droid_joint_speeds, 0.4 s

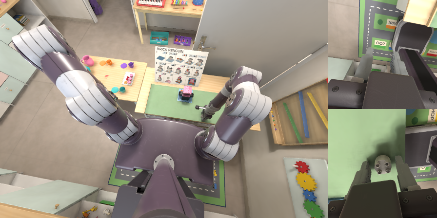R joints 17 45 53 89 0 -6 69, 319 -267 30, -1 0 -100, -100 -7 1, 49. L joints 49 13 39 118 0 10 -50, 232 388 209, 0 0 -100, 0 -100 0, 36. Torso joints 841. Base. Camera -3 10 894, 36 6 -93, 16 -99 0

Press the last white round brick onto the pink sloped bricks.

[0.00, 0.00, 0.00, 0.00, 0.02, 0.00, -0.02, 1.00, 0.00, 0.00, 0.00, 0.00, 0.00, 0.00, 0.00, 0.62, 0.000, 0.000, 0.000, 0.000]
